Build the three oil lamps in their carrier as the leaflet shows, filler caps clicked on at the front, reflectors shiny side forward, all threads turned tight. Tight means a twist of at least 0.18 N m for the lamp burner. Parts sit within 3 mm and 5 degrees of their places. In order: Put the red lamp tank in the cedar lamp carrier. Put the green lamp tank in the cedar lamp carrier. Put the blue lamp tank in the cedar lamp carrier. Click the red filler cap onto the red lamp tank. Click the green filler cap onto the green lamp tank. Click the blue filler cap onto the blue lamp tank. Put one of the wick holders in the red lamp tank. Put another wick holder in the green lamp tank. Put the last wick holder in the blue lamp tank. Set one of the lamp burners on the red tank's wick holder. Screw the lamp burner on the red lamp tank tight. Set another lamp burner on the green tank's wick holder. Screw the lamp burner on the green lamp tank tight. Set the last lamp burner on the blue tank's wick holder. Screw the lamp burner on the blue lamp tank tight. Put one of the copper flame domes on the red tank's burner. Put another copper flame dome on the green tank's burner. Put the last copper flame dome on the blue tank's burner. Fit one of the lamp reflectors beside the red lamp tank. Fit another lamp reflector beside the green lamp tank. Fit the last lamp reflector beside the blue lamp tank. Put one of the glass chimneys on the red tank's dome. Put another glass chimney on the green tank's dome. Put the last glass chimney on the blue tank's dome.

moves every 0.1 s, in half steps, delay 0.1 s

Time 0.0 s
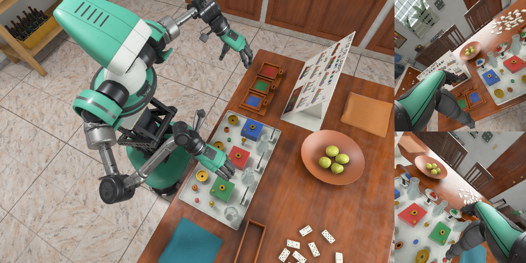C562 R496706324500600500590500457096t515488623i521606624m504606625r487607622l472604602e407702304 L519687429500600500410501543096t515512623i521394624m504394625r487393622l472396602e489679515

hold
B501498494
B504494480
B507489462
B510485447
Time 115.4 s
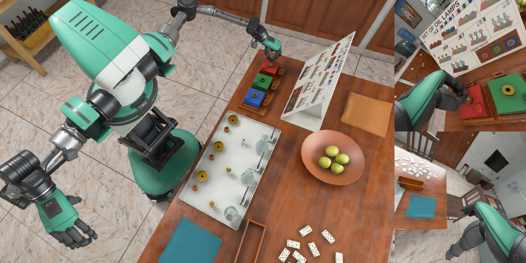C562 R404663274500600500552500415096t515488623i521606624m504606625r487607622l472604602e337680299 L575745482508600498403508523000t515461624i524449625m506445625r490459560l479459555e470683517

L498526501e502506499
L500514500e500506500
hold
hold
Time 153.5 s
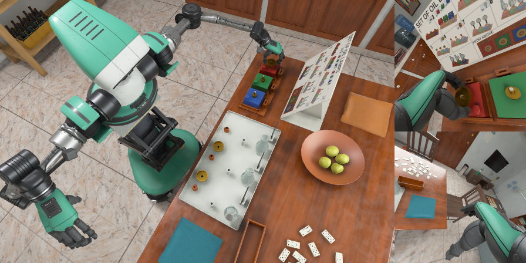C562 R404663274501600500552499415096t515488623i521606624m504606625r487607622l472604602e337680299 L576749482501600503404500529047t514488625i524426626m506426625r490457556l478459551e474693515

L498506497498592501500
L498506497498596501500
L496506498498602501500
L496504498498604501500
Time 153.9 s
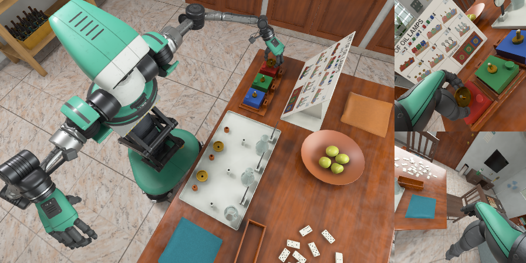C562 R404663274501600500552499415096t515488623i521606624m504606625r487607622l472604602e337680299 L576749482502600502436500576047t515488625i524426626m506426625r490457556l478459551e478693512

L499502498498586501500
L499502498498560501500
L499502498500530500500
hold
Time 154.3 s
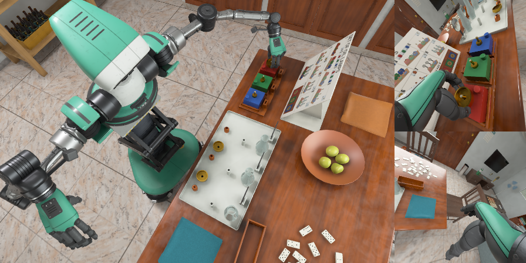C562 R404663274500600500552500415096t515488623i521606624m504606625r487607622l472604602e337680299 L576749481503600500484501599047t516489625i524426626m506427625r490457556l478459551e493687500

L499502498
hold
Lt500489499i499505499m500504499
Lt500496500i500502500m500501500
L499502498500496500500t500501500i500499500m500499500
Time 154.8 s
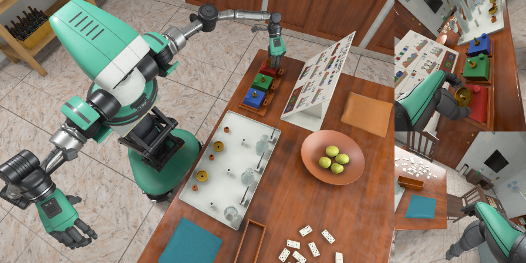C562 R404663274500600500552500415096t515488623i521606624m504606625r487607622l472604602e337680299 L576749481503600500484500599048t516489625i524426625m506427625r490457556l478459551e493687500

L500496500500482500500t500501500i500498500m500498500
L500492500500462500500t500501500i500497500m500498500
L501492502501432502500t501501500i500497500m500497500
L501494502500408500500t501504500i500493500m500493500r500501501l500501501
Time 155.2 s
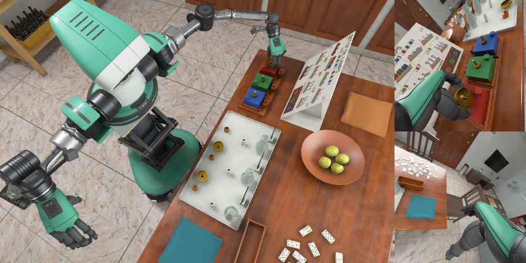C562 R404663274500600500552500415096t515488623i521606624m504606625r487607622l472604602e337680299 L576748481502600501466500594052t515492625i524424626m506425625r490457556l478459551e489688504

L501494502499400498500t500503500i500493500m500492500r500501502
L501494502499404498500t499500500r500502506l500501504
L501496502499408498500t499496500r500501504
L500498500499408498500r500501507l501501506e476494515
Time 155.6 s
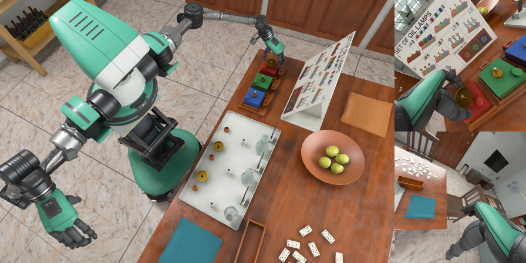C562 R404663274500600500552500415096t515488623i521606624m504606625r487607622l472604602e337680299 L576747482500600502415499552062t515494625i524417626m506417625r490459560l478460553e476692513

L500500500499408498500r500501505
L501498502500404500500r500501503l501501504
L499500503500400500500r500500502l500500502e528494487
L499500503502396499500r500500501
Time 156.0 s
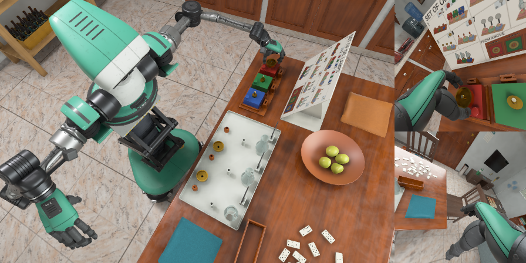C562 R404663274500600500552500415096t515488623i521606624m504606625r487607622l472604602e337680299 L576747482500600500402500480059t515490625i524416626m506416625r490460565l479461559e475690514

L499500503502392499500
L500500500503388501500
L498502501501388502500
L497502499501388502500
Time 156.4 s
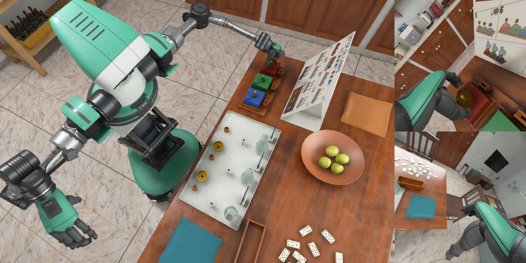C562 R404663274500600500552499415096t515488623i521606624m504606625r487607622l472604602e337680299 L576747482500600500436500423059t515490625i524416626m506416625r490460566l478461559e484688508

L496502500501388502500e577486423
L497502499501388502500
L497498499503394501500
L496506498501416502500
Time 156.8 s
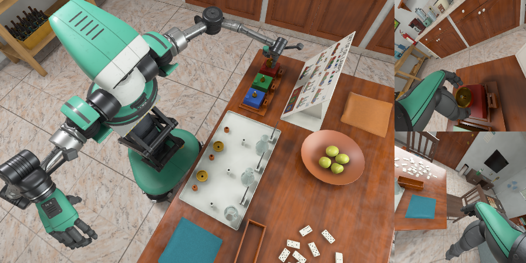C562 R404663274500600500552500415096t515488623i521606624m504606625r487607622l472604602e337680299 L576747483501600500517499401059t515490625i524416626m506416625r490460566l478461559e502686489

L498506497501444502500
L497504499501472502500
L498500501500490500500
L498500501
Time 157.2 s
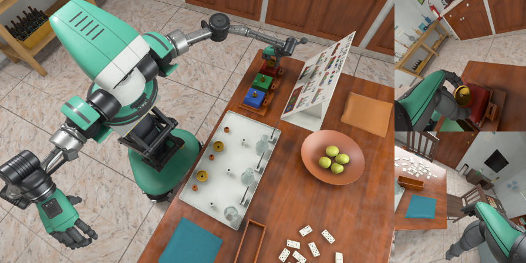C562 R404663274500600500552500415096t515488623i521606624m504606625r487607622l472604602e337680299 L575748482500600500542500409059t515490625i524416626m506416625r490460566l478461559e505687482

hold
Lt500499500i500503500m500503500
Lt500496500i500505500m500505500
hold
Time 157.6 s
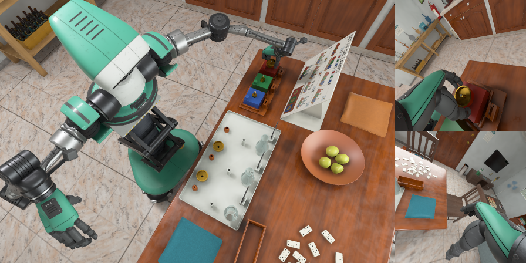C562 R404663274500600500552500415096t515488623i521606624m504606625r487607622l472604602e337680299 L575748482500600500542500409055t515489625i524419626m506419625r490460566l478461559e505687482

L500498500500502500500t500496500i500505500m500505500
Lt500497500i500505500m500505500
L500500500500504500500t500496500i499500500m500505500
L500500500500508500500i499502500m500501500
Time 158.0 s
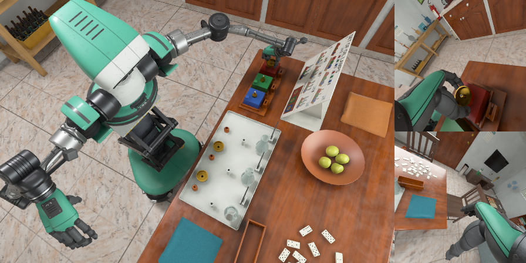C562 R404663274500600500552500415096t515488623i521606624m504606625r487607622l472604602e337680299 L575748483500600500541500409049t515487625i524422626m506423625r490460566l478461559e505687483

L502500499500526500500t500492499i499504499m500502499r500500498l501500498
L500500500500548500500t500487498i500507499m500505498r500500497
L501500502498576501500i500507499m500506498l501500497
L501500502498596501500t500487498i500509499m500508499r500500497
